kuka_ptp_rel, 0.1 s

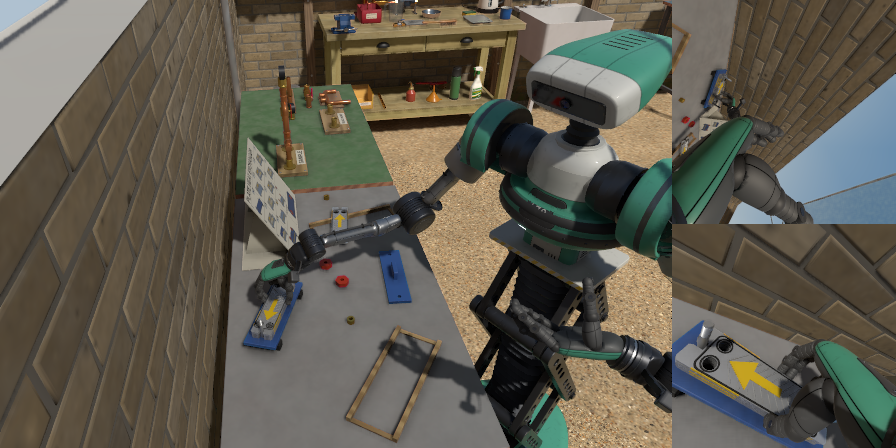R joints 25 22 -3 76 -6 -74 49, 562 -434 60, 2 -1 -100, 64 -77 2, 52, tips 15 12 124, 23 79 125, 7 79 126, -10 43 56, -22 42 51. L joints -9 32 20 124 130 -55 92, 394 210 448, 8 -64 77, -62 57 54, 96, tips 15 12 123, 21 -106 124, 4 -106 125, -13 -107 122, -28 -104 102. Torso joints 383. Base. Camera 1022 481 1028, -48 -66 -58, -80 60 -2

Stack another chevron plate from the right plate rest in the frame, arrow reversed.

R: GRIP(57.9)
R: SET_thumb({thumb_x 0.0, thumb_y -1.1, thumb_z 0.1})
R: SET_index({index_x 0.2, index_y 2.2, index_z 0.3})
R: SET_middle({middle_x 0.2, middle_y 1.4, middle_z 0.1})
